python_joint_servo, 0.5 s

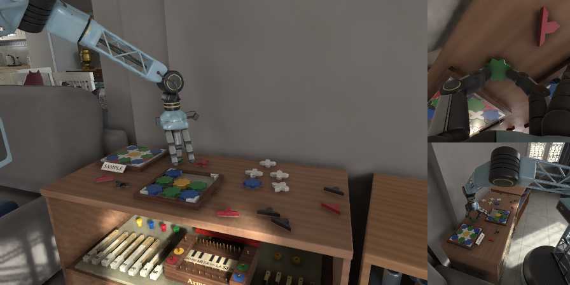R joints -8 74 -51 81 63 56 100, 782 -289 35, 0 0 -100, -93 -36 0, 27, tips 0 -26 176, 30 125 157, 0 24 179, -30 124 157. Torso joints 510. Base. Camera -278 -477 422, 95 4 -31, 3 -100 -4
arm.servo_j([-0.133, 1.283, -0.888, 1.413, 1.104, 0.981, 1.739])
arm.gripper.move(0.027)
arm.move_thumb(0.000, -0.026, 0.176)
arm.move_index(0.030, 0.125, 0.157)
arm.move_middle(0.000, 0.024, 0.179)
arm.move_ring(-0.030, 0.124, 0.157)
torso.move(0.510)
base.move(0.000, 0.000, 0.000)

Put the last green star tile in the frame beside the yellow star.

arm.servo_j([-0.136, 1.268, -0.894, 1.420, 1.093, 0.990, 1.741])
arm.gripper.move(0.012)
arm.move_thumb(0.000, -0.017, 0.173)
arm.move_index(0.030, 0.115, 0.165)
arm.move_middle(0.000, 0.008, 0.173)
arm.move_ring(-0.030, 0.117, 0.163)
